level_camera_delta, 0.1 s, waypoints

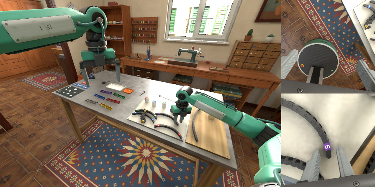R 242 524 519, 0 100 0, 99 0 16, 30. L -151 194 418, 0 100 0, 94 0 35, 110. Camera 1387, 0 52 85, 100 0 0

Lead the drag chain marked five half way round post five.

R500519500500500500500 L500500500500500500500
